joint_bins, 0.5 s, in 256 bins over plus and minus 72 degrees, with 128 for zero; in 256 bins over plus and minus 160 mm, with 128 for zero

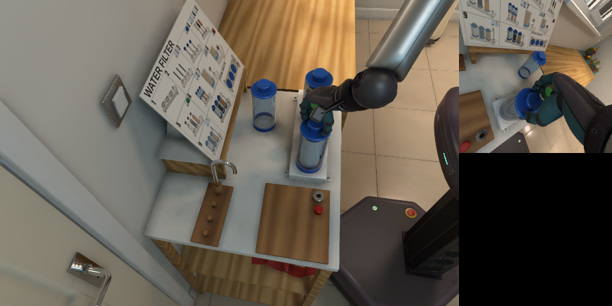R joints 39 35 62 130 92 -63 -48, 432 -4 218, -1 0 -100, 64 -77 0, 54, tips 15 12 124, 24 81 125, 7 81 125, -10 41 66, -21 39 60. Torso joints 799. Base. Camera 484 547 868, 19 -54 -82, -98 -20 -9

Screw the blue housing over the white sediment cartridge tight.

163 121 122 131 86 212 56 143 128 128 128 128 128 128 128 128 128 128 128 128 128 128 128 128 128 128 128
